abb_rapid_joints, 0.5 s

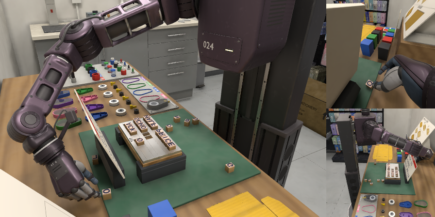R joints 71 27 -104 63 131 -62 -43, 450 -53 63, -58 2 -81, 27 95 -17, 13, tips 13 22 105, 12 58 106, 5 36 63, -8 34 56, -18 33 50. Torso joints 771. Base. Camera 610 380 491, -57 -68 -46, -77 64 0
MoveAbsJ [70.9,26.9,-103.8,63.1,131.0,-61.7,-43.1], vmax, fine, tool0;
g_MoveTo 12.7;
Set_thumb [12.7,21.6,104.8];
Set_index [12.3,57.5,105.9];
Set_middle [5.5,36.3,62.6];
Set_ring [-8.3,34.0,55.8];
Set_little [-18.3,32.8,49.8];
Set_torso [771.3];
Set_base [0.0,0.0,0.0];

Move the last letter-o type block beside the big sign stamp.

MoveAbsJ [67.8,24.3,-102.7,55.6,132.8,-67.0,-47.0], vmax, fine, tool0;
Set_thumb [12.9,21.6,104.8];
Set_index [13.0,58.1,105.8];
Set_middle [5.4,36.3,62.7];
Set_ring [-8.3,34.1,55.9];
Set_little [-17.9,32.9,49.4];
Set_base [-0.2,0.1,0.0];
